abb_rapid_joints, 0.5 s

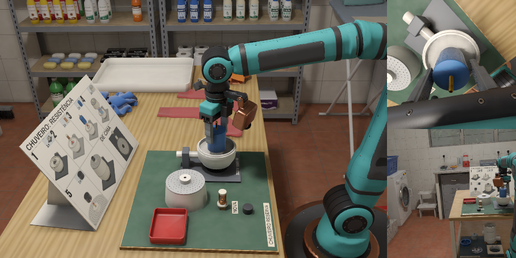R joints 0 -14 113 0 81 -142, 508 -2 140, 0 0 -100, -62 -79 0, 65. Camera 564 1036 805, 1 -85 -53, -100 1 -3
MoveAbsJ [0.3,-14.3,113.5,0.1,80.7,-142.3], vmax, fine, tool0;
g_MoveTo 64.8;

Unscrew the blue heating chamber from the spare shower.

MoveAbsJ [0.4,-14.2,113.3,0.0,80.9,-110.5], vmax, fine, tool0;
